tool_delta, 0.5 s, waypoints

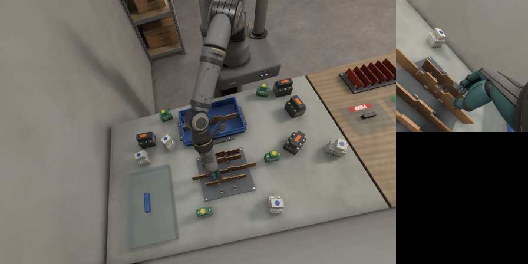R -54 685 204, 0 100 0, 19 0 -98, 19, tips 12 24 105, 18 55 105, 4 55 105. Base. Camera 773, -15 87 46, 99 17 0

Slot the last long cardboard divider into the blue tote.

R500499500500500500499t500500500i500501500m500500500
